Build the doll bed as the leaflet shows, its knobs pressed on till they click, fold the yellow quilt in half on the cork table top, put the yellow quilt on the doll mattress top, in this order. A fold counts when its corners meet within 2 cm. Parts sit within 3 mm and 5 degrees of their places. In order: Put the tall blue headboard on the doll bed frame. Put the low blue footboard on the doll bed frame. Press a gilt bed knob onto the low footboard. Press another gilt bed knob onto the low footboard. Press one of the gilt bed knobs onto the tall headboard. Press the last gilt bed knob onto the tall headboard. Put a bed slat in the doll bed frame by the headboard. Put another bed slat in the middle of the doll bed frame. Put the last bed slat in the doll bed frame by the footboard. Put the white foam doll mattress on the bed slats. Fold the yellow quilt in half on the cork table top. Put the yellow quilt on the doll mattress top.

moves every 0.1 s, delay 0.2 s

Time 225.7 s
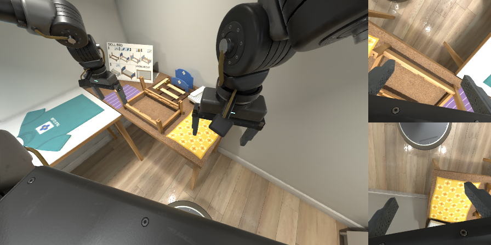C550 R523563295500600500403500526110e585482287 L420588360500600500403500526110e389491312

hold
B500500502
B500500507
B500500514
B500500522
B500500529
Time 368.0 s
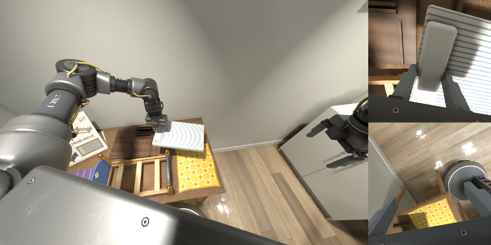C550 R623597302500600500492500400110e649513249 L463649362500600500599500488041e413551344

L500500500500500500497 B500500515
L500499500500500500497 B500500531
R498499501 L498500500500500499497 B500500546
R496499502 L496500500500500499497 B500500557
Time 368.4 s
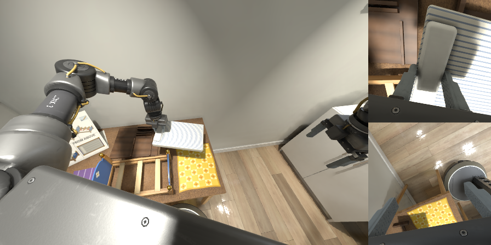C550 R623596302500600500492500400110e649513251 L464649362500600500599500488041e412551344

L496501500500500499497 B500500566
L498500500500500499497 B500500571
L500499499500500499497 B500500570
L501499499500500500497 B500500566
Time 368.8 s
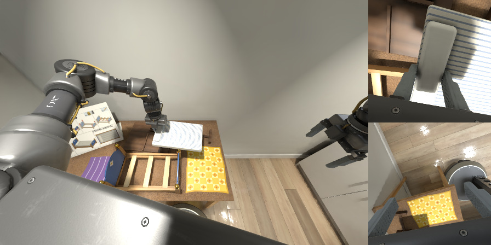C550 R622597303500600500492500400110e649513250 L463649362500600500599500488040e412551344

R501500499 L501499499500500500497 B500500559
L501499499500500500497 B500500547
L501499499500500499497 B500500531
R501500498 L502499500500500499497 B500500515
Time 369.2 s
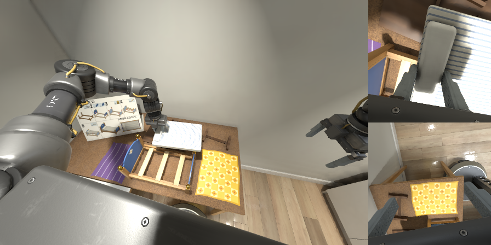C550 R622596303500600500492500400110e648513253 L463649362500600500599500488039e410551342

R503500497 L503499500500500500497
L504499499500500500497
L502499499500500500497
L500499500500500500497
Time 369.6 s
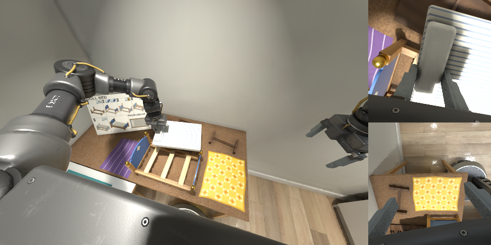C550 R623596302500600500492500400110e649513249 L464649362501600500599499488039e413551344

L498500500500500500497
L499500500500500499497
L500500500500500499497
L501499500500500499497
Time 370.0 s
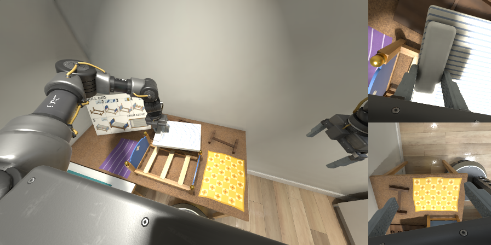C550 R623596302500600500492500400110e649513249 L464649362500600500599500488038e413551344

L501499499500500500497
L500499499500500500497
L497500497500501499497
L490500487500502499497
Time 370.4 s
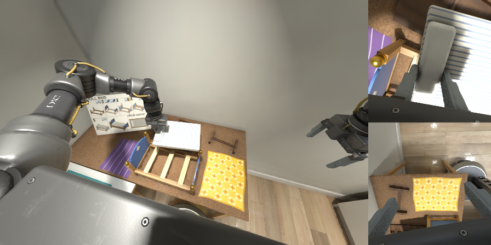C550 R623596303500600500492500400110e649513250 L463649362500600500599500488038e413551344

L482500475500505499497
L475499464500507500497
L471499459500507500497
L470500457500508500497
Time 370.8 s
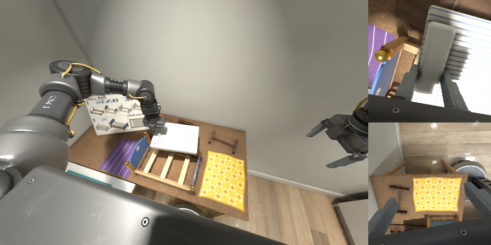C550 R623597302500600500492500400110e649513249 L460649356501600500599499484037e408551342

L473500461499507500497
L478500468499506500497e479499488
L485500478499504500497
L493500488499502499497
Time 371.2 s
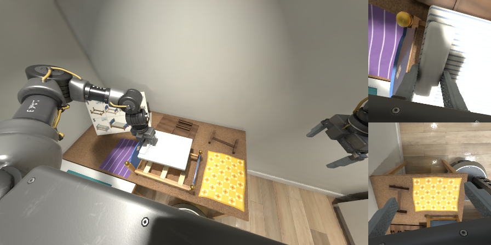C550 R623596303500600500492500400110e649513250 L448649340500600500597500474037e395552337

L498499496500501499497
L500499500500500500497
L500500500499500500497
L500500500499500500497
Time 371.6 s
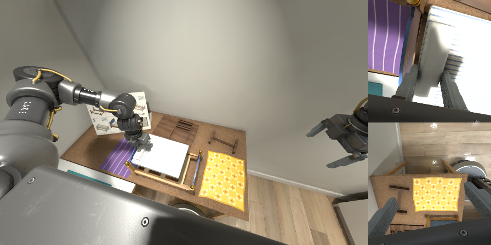C550 R623596302500600500492500400110e649513249 L444649334500600500595500470036e390551334

L500500500500500499497
L499505500500500500497
L497512500499500500497
L496518500499499500497
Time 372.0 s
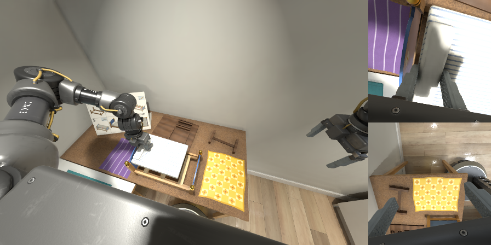C550 R623596302500600500492500400110e649513249 L444649334500600500595500470036e390551334

L496520501500499500497
L498523500500500500497
L500526500500500500497
L500528500500500500497
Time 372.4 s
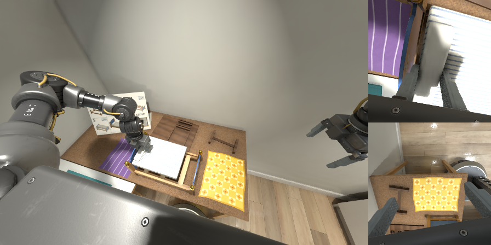C550 R623596302500600500492500400110e649513249 L442656334499600499596501471035e391555334

L500527500501500500497
L500522500501500500497
L500515500500500500497
L500511499500500500497e505503502
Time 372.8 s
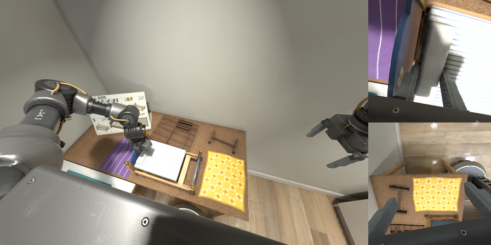C550 R623596302500600500492500400110e649513249 L442667334498600499596501471035e393563334

L500509499500500500497e503503501
L501506500500500499497
L500503500500500499497
L500500500500500499497
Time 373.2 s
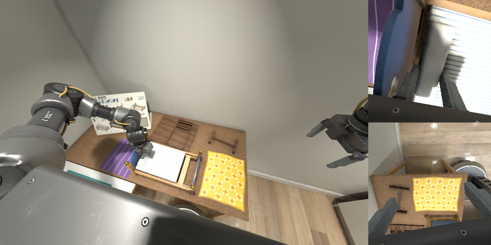C550 R623596302500600500492500400110e649513249 L442673334497600500596502471034e395566335

L500500500500500500497
L500500500500500500497
L500500500500500499497
L500500499500500499497
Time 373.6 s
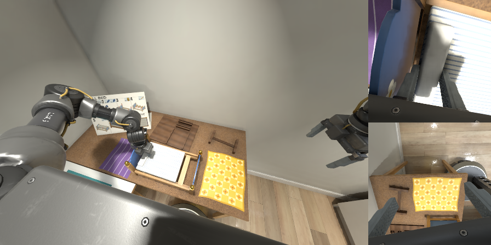C550 R623596302500600500492500400110e649513250 L442674334498600500596502471034e395567335

L500500499500500499497
L500500499500500499497
L500500500500500499497
L500500500500500500515
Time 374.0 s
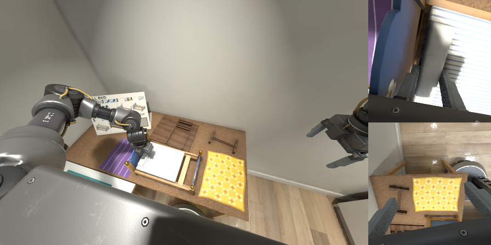C550 R623596302500600500492500400110e649513249 L442674334498600500596502471033e395567335

hold
hold
hold
hold
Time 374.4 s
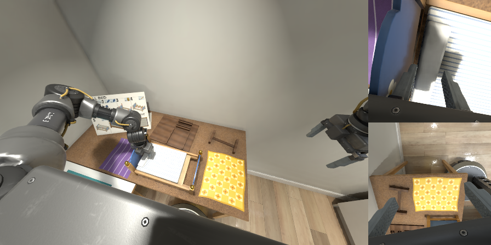C550 R623596302500600500492500400110e649513249 L442674334497600500596502471048e395567335

hold
R493515500500501500460 L501493499
R486532499500502500460 L502483499
R481545499500503500460 L507471498
R479551499500504500460 L514465497499502500481
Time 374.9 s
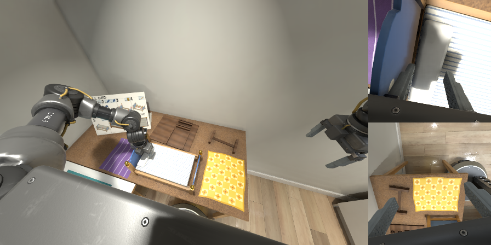C550 R622598303500600500491500400110e649514250 L443673334498600500596502471048e395566335

R478553499500504500460e496526526 L526475495499509500500
R477554499500504500460e494527527 L536489493500515500500
R477554500501504500500e495538525 L541498492500519500500
R477553500501504500500 L542500493499520500500
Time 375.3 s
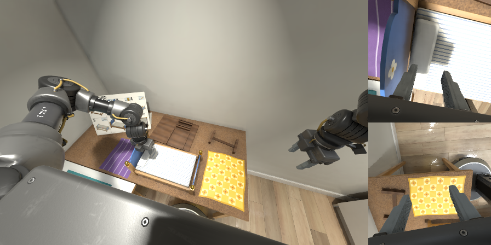C550 R615616302500600499487500401063e648524260 L446662333498600500595502469040e398560337

R477553499501503501500 L542500493499520500500
R477553499500503501500 L541500491500520500500e548500512
R477553499500504500500 L541500491500520500500e547499510
R477553499501504500500 L541499492500520500500
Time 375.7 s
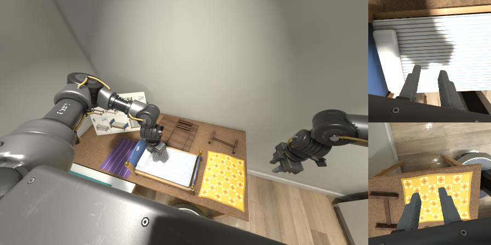C550 R603641302500600500481500402030e645540270 L465660330498600500581501441029e415562344

R477554499501504500500 L542500492500520499500
R479551499501504500500 L541500493500520499500
R481543499500503500500e482533513 L542500492500520500500
R485533499500502500500e485524510 L542499492500520500500
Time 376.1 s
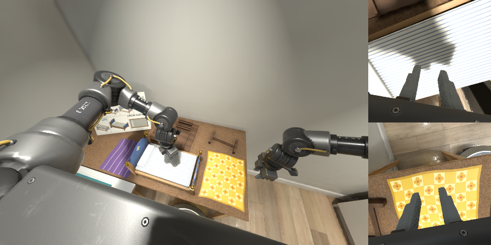C550 R594664302500600500476500403030e638557279 L482661326498600500561501421029e435562347

R492518500 L542499492500520499500
L541499492499520499500
L541500492499520500500
L541500492500520500500
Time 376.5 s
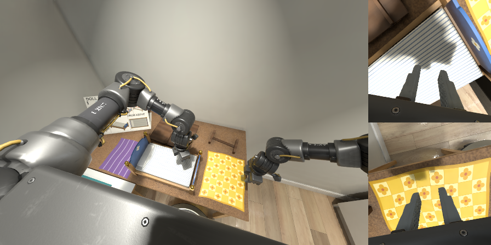C550 R588678301500600499472499404030e631568284 L500660323499600501535501406029e452562346

L542500492500520499500
R500500500 L541500492500520499500
L542503493500520499500
L540508493500519499500
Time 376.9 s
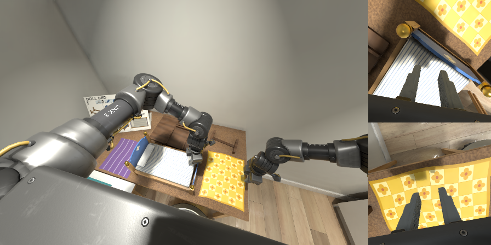C550 R588678301500600500472500404030e631568284 L517660320499600500507500400029e469562342

L536522493500517500500
L529535494500514500500
L517538496500508499500e516532482
L506532499501503499500e502528489
